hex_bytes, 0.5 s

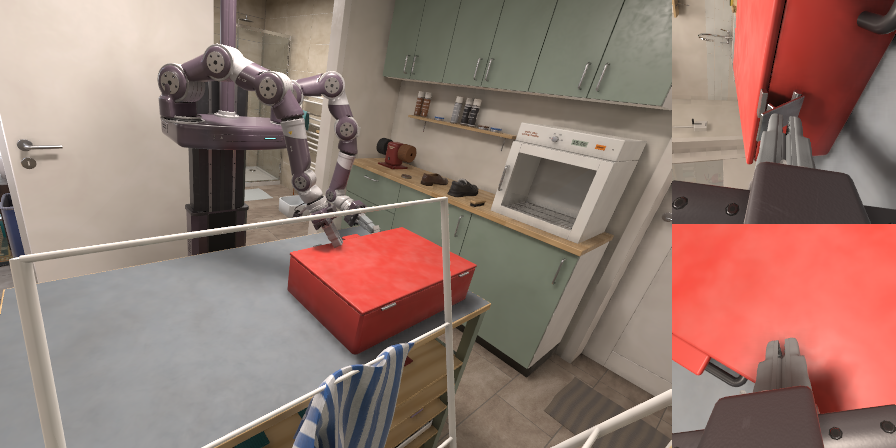R 67 468 986, 57 81 -14, -24 0 -97, 4. L 208 499 1212, 69 32 -65, -23 95 22, 5. Base. Camera 1462, 5 38 92, 99 -13 0

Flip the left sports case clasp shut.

800800800800800800ECE816763883800800800EC1800800800
